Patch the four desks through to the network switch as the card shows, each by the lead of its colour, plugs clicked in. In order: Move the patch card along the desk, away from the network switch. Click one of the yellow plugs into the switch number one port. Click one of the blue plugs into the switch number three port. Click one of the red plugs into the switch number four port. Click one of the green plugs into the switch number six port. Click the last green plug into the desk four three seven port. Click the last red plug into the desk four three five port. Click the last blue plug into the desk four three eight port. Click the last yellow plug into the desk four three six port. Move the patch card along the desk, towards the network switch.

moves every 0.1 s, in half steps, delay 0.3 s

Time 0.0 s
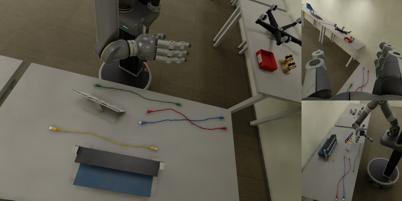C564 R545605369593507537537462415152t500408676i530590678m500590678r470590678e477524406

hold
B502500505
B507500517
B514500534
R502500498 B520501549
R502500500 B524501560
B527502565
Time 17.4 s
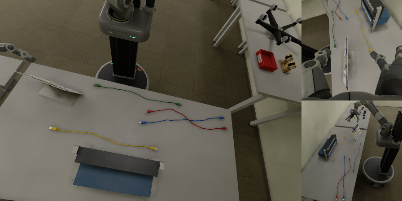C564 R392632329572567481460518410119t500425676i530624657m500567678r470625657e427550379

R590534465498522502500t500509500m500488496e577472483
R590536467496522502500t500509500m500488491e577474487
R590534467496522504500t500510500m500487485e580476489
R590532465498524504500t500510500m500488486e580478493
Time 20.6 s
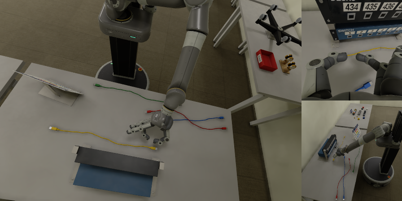C564 R535680275470568433407495537022t500476658i530624658m500521660r470622660e561569396

R478544459505502510500e479532445
R479548457505500510500e470532438
R480548463502500508500e473536444
R484548475502500506500
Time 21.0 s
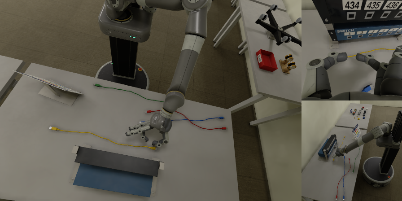C564 R533683271468568434408493538022t500476658i530624658m500521660r470622659e560573392

R493540486
R498530494e491518483
R500514498e491504488
Re498502496
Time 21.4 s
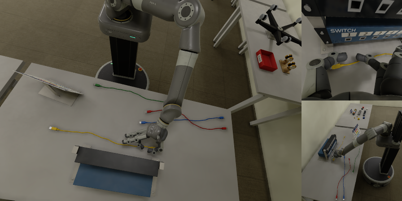C564 R529694263463567436409485538022t500476658i530624658m500521660r470622659e555580380

R500500502
hold
hold
R500502498
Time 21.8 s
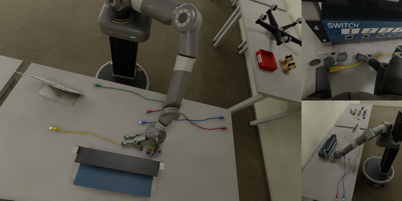C564 R528698262463567436409485538022t500476658i530624658m500521660r470622659e553583378

R502502496
R502502496e489496489
R502502496
R502502496
R502506498
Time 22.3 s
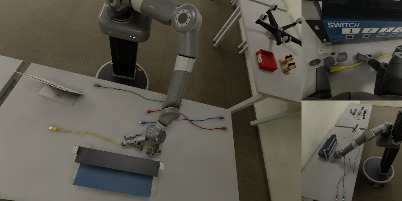C564 R529698262463567436409486538022t500476658i530624658m500521660r470622659e553583377

R502506498
R500504498
R500504500
R500506500
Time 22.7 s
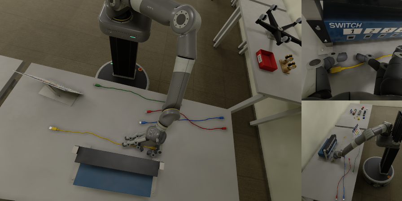C564 R529699261463567436409485538022t500476658i530624658m500521660r470622659e552583376

R500506500
R500506500
R500504500
R500504500
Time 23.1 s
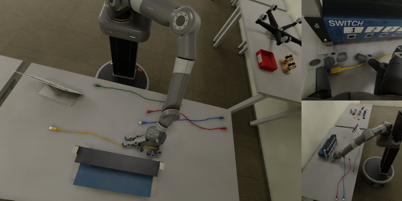C564 R529700261463567436409486538022t500476658i530624658m500521660r470622659e552584375

R500506500
R500508500
hold
R500500500
